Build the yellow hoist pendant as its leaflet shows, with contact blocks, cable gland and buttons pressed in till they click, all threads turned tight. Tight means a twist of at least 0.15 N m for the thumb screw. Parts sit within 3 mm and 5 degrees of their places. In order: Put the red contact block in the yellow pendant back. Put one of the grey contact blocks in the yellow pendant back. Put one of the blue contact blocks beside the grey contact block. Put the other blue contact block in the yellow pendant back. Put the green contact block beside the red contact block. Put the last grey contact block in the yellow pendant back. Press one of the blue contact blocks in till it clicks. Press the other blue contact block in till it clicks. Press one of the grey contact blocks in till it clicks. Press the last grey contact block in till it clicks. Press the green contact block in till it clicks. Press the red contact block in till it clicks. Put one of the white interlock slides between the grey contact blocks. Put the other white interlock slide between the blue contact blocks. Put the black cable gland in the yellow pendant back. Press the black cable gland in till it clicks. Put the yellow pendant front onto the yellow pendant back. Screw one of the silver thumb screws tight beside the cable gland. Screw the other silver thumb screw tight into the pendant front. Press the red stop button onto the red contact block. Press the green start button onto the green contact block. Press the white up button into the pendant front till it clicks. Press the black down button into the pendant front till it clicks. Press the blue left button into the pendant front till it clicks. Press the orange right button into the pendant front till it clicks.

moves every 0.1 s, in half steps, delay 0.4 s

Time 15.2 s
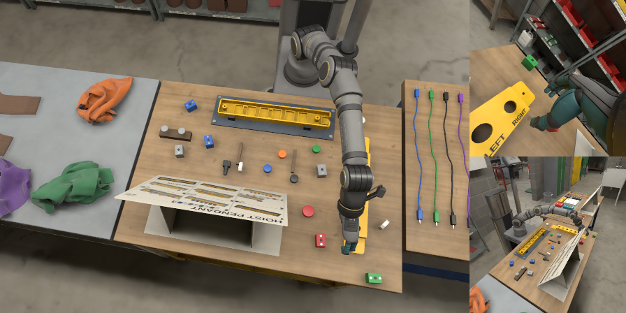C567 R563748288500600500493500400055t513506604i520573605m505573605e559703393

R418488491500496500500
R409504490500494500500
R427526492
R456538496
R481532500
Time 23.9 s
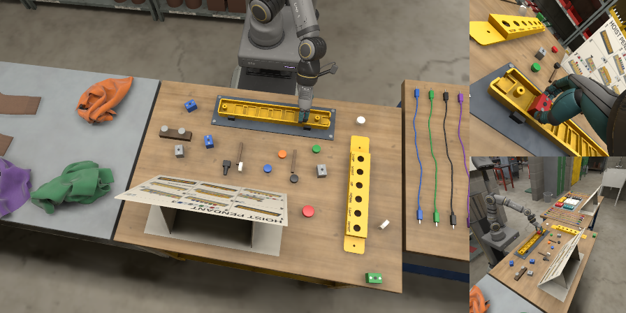C567 R541750388500600500479500402030t513517604i520560605m505561605e522671483

Rt501512497i500493498m500494498
Rt500499500i500499500m500499500
Ri500501500m500501500
R500502500t500498500i499501500m500501500
Rt500497500i500502500m500502500
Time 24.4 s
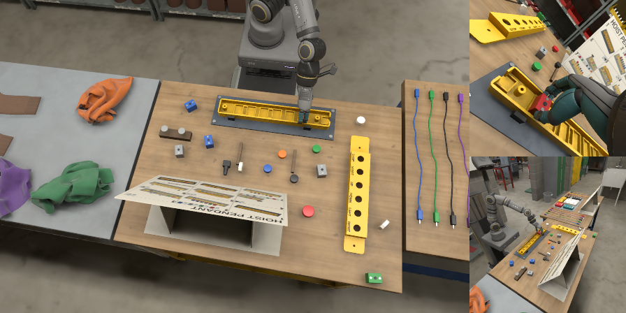C567 R541751388500600500479500402030t513518604i520560605m505561605e522672483

Rt500496500i500503500m500502500
Rt500489500i500510500m500509500
Rt500484501i500515500m500514500
Rt500482500i500517499m500515499
Ri501517499m500514500
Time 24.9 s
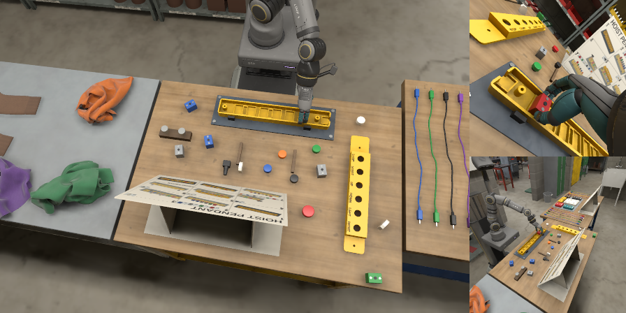C567 R541751388500600500479500402033t513517604i520562605m505563605e522672483

Rt500499500i501505500m500504500
Rt500504500i500497500m500497500
Ri500494501m500494501
hold
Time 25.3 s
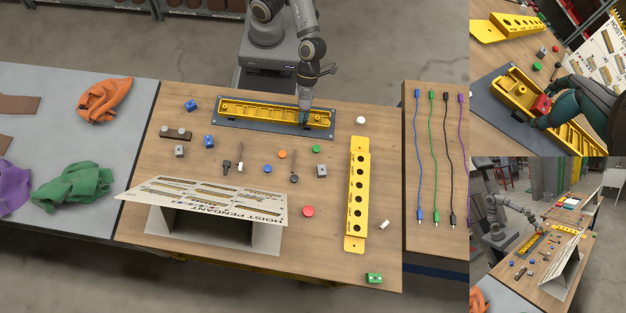C567 R541751388500600500479500402060t513503604i520575605m505576605e522672483

hold
Rm500499500
R496484499
R490456497
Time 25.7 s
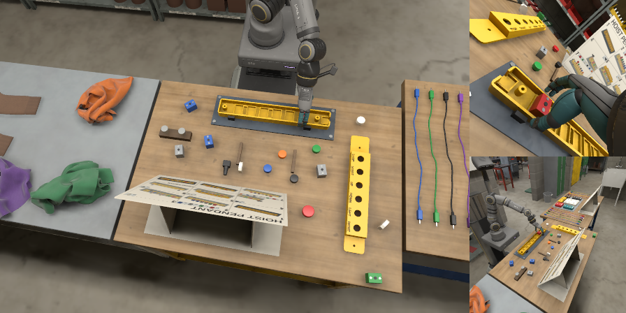C567 R541752388500600500479500402057t513505604i520575605m505575605e523672482

R463440490500498500500
R418442478500494500500
R376458467500490500500
R353476460500486500500
R343488457500486500500
